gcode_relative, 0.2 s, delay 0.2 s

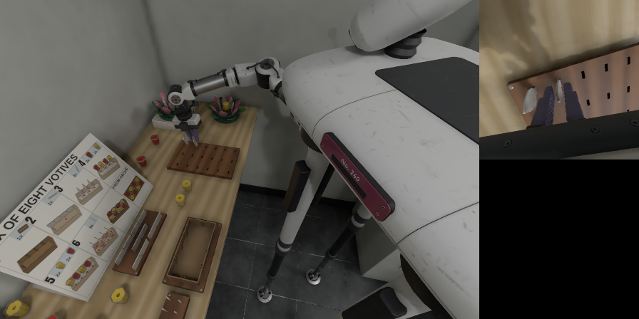R 653 377 61, -8 -15 -99, -50 -85 17, 17. Base. Camera -153 407 768, 65 -20 -74, -30 -95 0

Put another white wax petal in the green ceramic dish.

G91 G1 X0.0 Y0.0 Z0.0 A0.0 B0.0 C0.0 S0.0
